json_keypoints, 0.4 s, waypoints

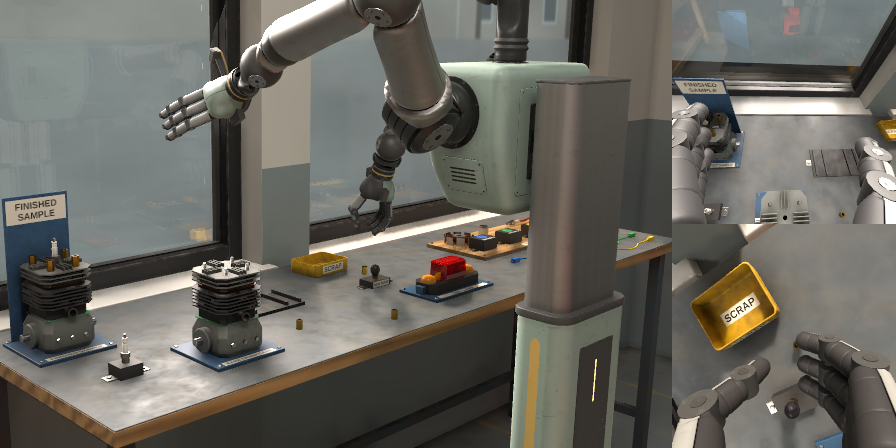R 645 -226 138, 34 1 -94, -39 -91 -15, 24, tips 0 -22 145, 23 20 146, 0 20 146, -23 20 146. L 470 423 468, 86 -7 -50, -8 -100 0, 126, tips 0 76 145, 23 -74 147, 0 -74 147, -23 -74 147. Base. Camera -982 1471 661, 70 -68 -22, -70 -72 1
{"right": {"points": [603.5, -227.5, 251.0, 653.2, -206.6, 141.6, 636.0, -246.4, 135.0], "thumb": [0.0, -21.8, 145.0], "index": [23.0, 19.7, 146.3], "middle": [0.0, 19.8, 146.2], "ring": [-23.0, 19.8, 146.4]}, "left": {"points": [365.9, 431.2, 528.2, 463.7, 349.8, 468.5, 475.6, 495.4, 468.2], "thumb": [0.0, 75.7, 144.9], "index": [23.0, -74.1, 146.5], "middle": [0.0, -74.1, 146.5], "ring": [-23.0, -74.1, 146.5]}, "base": [0.0, 0.0, 0.000]}

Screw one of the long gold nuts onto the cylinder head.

{"right": {"points": [650.6, -230.7, 163.8, 659.7, -210.6, 43.8, 641.5, -250.9, 43.8], "thumb": [0.0, -21.3, 144.6], "index": [23.0, 20.0, 146.4], "middle": [0.0, 20.2, 146.3], "ring": [-23.0, 20.0, 146.2]}, "left": {"points": [366.3, 432.2, 527.7, 464.0, 350.8, 468.0, 475.9, 496.4, 467.8]}}
